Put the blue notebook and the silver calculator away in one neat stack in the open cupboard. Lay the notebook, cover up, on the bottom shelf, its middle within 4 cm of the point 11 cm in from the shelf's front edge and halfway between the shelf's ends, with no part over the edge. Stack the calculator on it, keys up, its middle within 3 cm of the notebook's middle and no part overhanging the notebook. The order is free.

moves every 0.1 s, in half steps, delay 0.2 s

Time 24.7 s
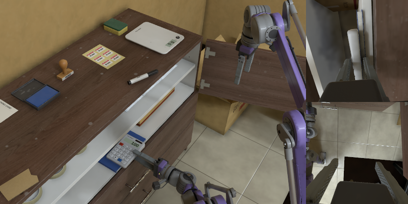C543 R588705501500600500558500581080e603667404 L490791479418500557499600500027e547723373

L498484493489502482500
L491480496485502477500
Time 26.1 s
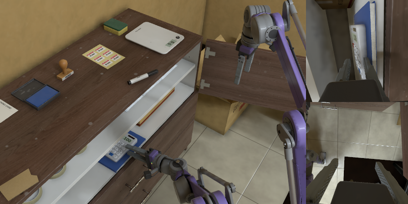C543 R588705501500600500558500581080e603667404 L484787482420521557517598487027e544711368

L503522500
L483516513
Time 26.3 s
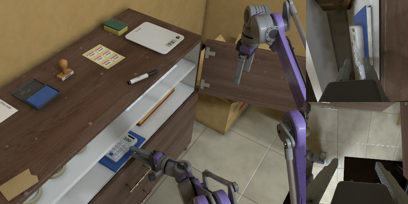C543 R588705501500600500558500581080e603667404 L487787480420521557517598488027e546710368

L470506520
L465500524
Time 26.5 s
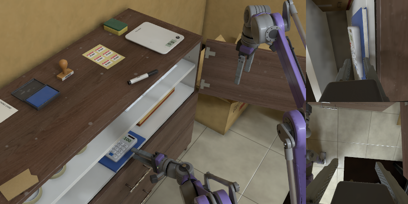C543 R588705501500600500558500581080e603667404 L488789479420521557517598488027e546711369

L462500524
L462500524
